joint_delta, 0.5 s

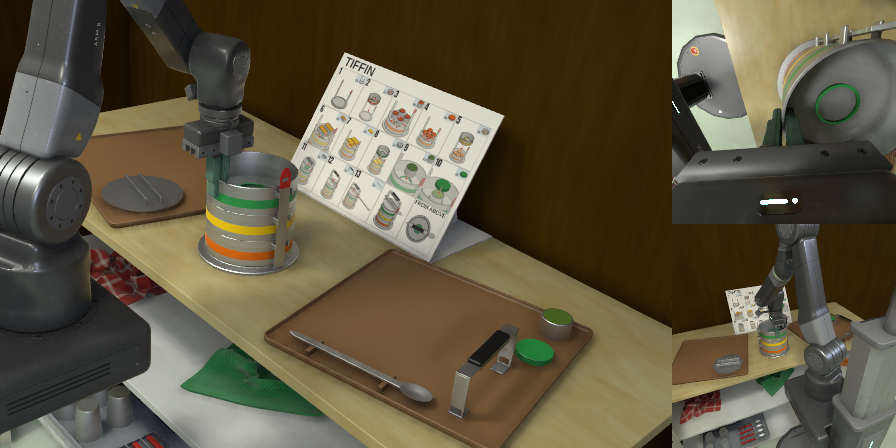R joints -20 26 110 0 44 -67, 420 60 904, 0 0 -100, 100 -4 0, 5. Torso joints 434. Base. Camera -431 -1011 1552, 65 60 -46, 71 -69 10

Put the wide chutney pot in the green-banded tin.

R499501501500499501512 B500500500
